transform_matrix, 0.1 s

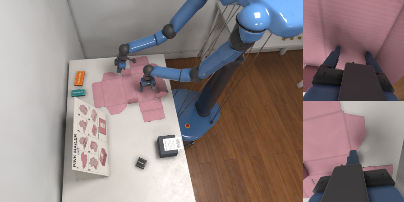R 639 -165 851, 23 0 -97, 0 -100 1, 0. L 457 -5 795, 0 0 -100, -100 -1 0, 80. Base. Camera 707 859 2180, -16 -47 -87, -97 23 5
right matrix: 0.972 0.004 0.233 0.639 0.006 -1.000 -0.005 -0.165 0.233 0.006 -0.972 0.851; gripper: 0.000
left matrix: 0.006 -1.000 0.001 0.457 -1.000 -0.006 0.001 -0.005 -0.001 -0.001 -1.000 0.795; gripper: 0.080
base: 0.000 0.000 0.000

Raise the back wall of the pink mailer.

right matrix: 0.971 0.004 0.239 0.628 0.005 -1.000 -0.002 -0.165 0.239 0.003 -0.971 0.842
left matrix: 0.005 -1.000 -0.002 0.453 -1.000 -0.005 0.000 -0.005 0.000 0.002 -1.000 0.783
